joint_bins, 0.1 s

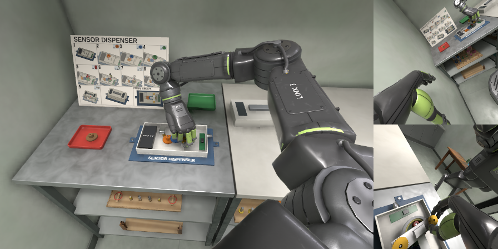R joints 96 45 -111 84 121 -101 -137, 413 -277 876, 1 1 -100, -99 13 -1, 19, tips 15 31 124, 24 65 126, 6 65 125, -9 40 59, -21 40 54. L joints -19 69 70 122 106 -106 -8, 268 415 1075, 0 0 -100, -85 53 0, 96, tips 15 12 123, 21 -106 124, 4 -106 125, -13 -107 122, -28 -104 102. Torso joints 373. Base. Head -36 45. Camera 87 -47 1344, 57 -41 -71, -59 -81 0

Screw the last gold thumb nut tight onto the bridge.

127 138 129 130 137 143 156 11 128 128 128 128 127 127 128 128 128 128 129 127 128 128 128 128 128 128 128 128 128 128 255 128 128 128 128 128 128 128 128 128 128 128 128 128 128 128 128 128 128 128 128 128
